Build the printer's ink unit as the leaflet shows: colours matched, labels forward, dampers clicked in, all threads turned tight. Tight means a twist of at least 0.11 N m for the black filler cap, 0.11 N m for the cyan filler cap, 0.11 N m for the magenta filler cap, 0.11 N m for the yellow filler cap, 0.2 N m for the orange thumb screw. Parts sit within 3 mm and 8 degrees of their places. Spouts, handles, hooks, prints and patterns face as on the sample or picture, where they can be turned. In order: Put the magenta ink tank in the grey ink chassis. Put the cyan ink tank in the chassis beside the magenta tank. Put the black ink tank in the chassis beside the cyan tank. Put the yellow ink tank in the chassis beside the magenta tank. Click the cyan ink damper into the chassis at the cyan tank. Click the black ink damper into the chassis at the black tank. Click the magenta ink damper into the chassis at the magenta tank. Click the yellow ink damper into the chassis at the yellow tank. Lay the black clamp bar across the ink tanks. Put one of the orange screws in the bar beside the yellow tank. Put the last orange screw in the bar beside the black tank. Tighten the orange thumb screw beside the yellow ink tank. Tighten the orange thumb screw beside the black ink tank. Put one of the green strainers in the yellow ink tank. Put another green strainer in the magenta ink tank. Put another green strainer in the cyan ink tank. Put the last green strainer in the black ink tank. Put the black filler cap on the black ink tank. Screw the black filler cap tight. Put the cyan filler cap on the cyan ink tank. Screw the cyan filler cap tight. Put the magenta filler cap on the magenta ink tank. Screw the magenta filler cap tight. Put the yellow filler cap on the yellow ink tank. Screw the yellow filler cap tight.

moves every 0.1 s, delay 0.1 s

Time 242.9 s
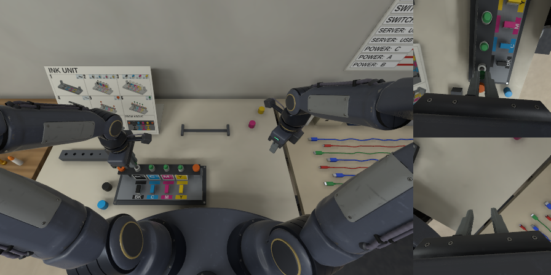C558 R562651337500600500572500569035e573540281 L437660324500600500501500400009e418542276 E500557

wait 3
L499501500
hold
hold
L500501499
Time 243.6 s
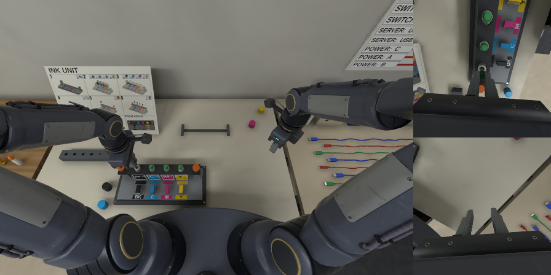C558 R562651337500600500572500569035e573540281 L436660324500600500501500400009e418543276 E500557

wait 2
L500502499
L500503499
L500504499501500499500
L501506499
L501507499
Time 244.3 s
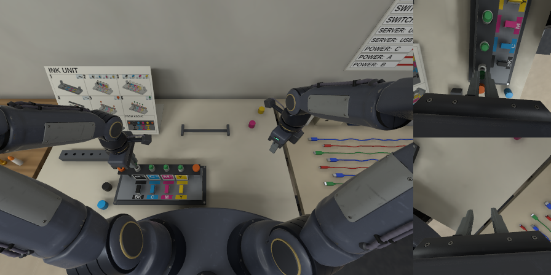C558 R562651337500600500572500569035e573540281 L436661324501600501501501400009e418543277 E500557

L501507499
L500506499
L500506499
L500507499
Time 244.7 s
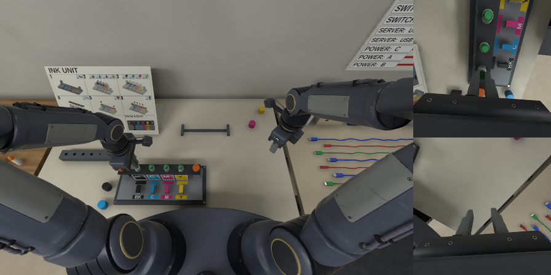C558 R562651337500600500572500569035e573540281 L437664324501600501501501400009e418544279 E500557

L500507499
L500507499
L500506499500500500513
L500504499
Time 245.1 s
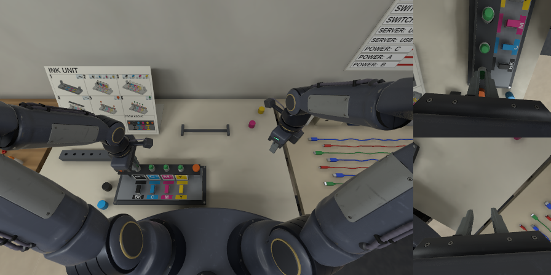C558 R562651337500600500572500569035e573540281 L437666324501600501501501400009e417545282 E500557

L500502499
hold
hold
hold
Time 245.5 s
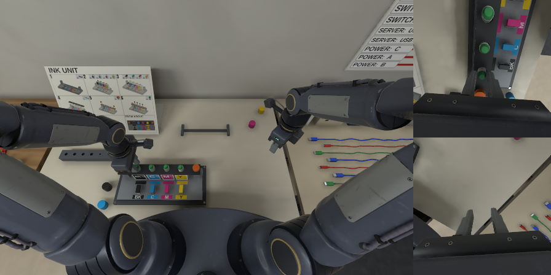C558 R562651337500600500572500569035e573540281 L436667324501600501501501400022e417545282 E500557

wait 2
L500493499
L497485498500499500500
L482482493500494500500
L464487487500488500522
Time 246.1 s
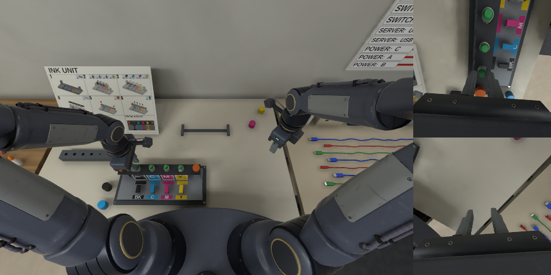C558 R562651337500600500572500569035e572540281 L435663324501600501502501400022e418543276 E500557

L451496482499484500500
L448505481499483501500
L450515482500483501500
L456524484500484501500
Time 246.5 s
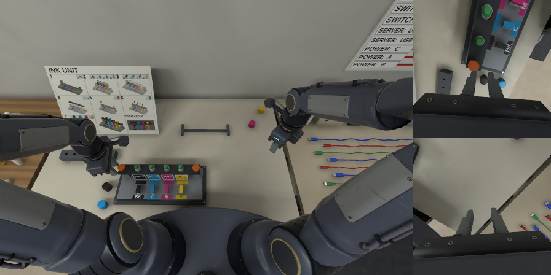C558 R562651337500600500572500569035e573540282 L416662317501600500524500403032e417542269 E500557

L467536487500485501500
L479543491500487501500
L490537495500492500500
L497527498
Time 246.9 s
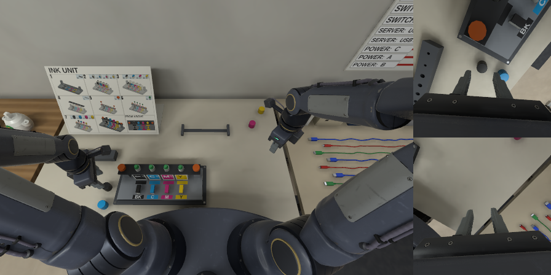C558 R562651337500600500572500569035e573540281 L404676312500600500543500410044e409549280 E500557

L500513500500500501500
L501505499
hold
hold
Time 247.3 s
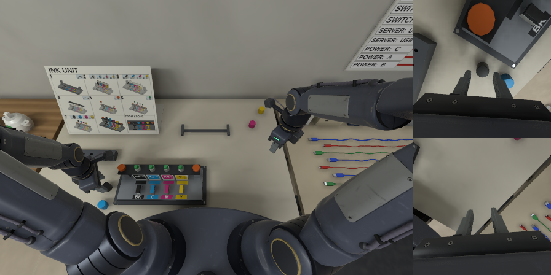C558 R562651337500600500572500569035e573540281 L403681312500600500544500410044e408550283 E500557

hold
hold
L501508500
L501516500
L501520500
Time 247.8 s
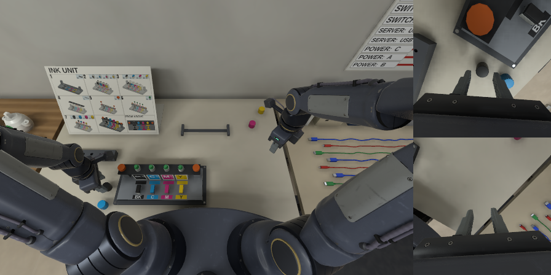C558 R562651337500600500572500569035e573540282 L404683312500600500544500410044e407552287 E500557

L500519499
L500512498
hold
L501501499
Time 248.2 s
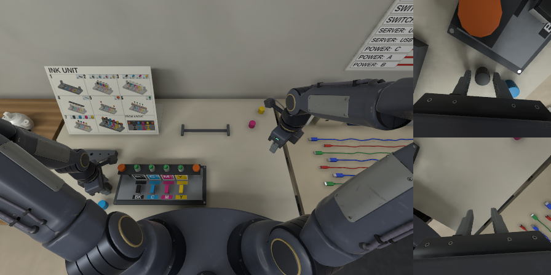C558 R562651337500600500572500569035e573540281 L404689312500600500544500410044e406556291 E500557

L501500500500500500460
L501501500500500500460
L500500499500500500460
hold
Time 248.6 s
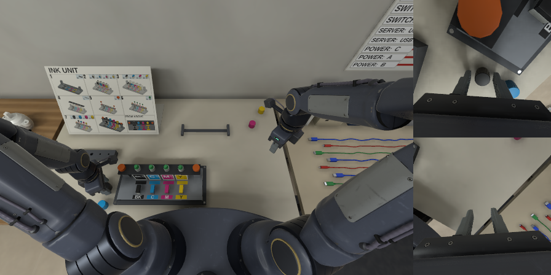C558 R562651337500600500572500569035e573540281 L404689312500600500544500410044e406556291 E500557

L501501499500500500460
hold
hold
L500501499
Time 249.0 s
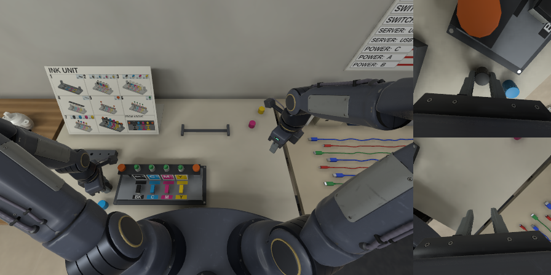C558 R562651337500600500572500569035e573540281 L404689312500600500544500410028e406556291 E500557

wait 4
L500495500
L501486500
L502473499500497500500
L505463500500492500500
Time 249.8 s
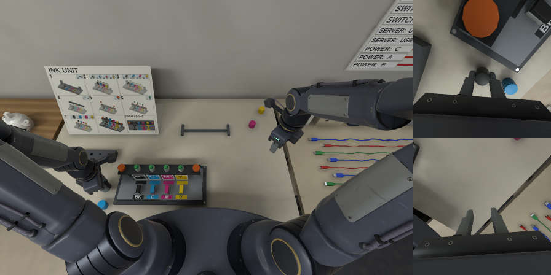C558 R562651337500600500572500569035e573540281 L404683312500600500545500411028e408551285 E500557

L513457503500487500500
L523457507500484500500
L532460511500482500500
L538465513500482500500
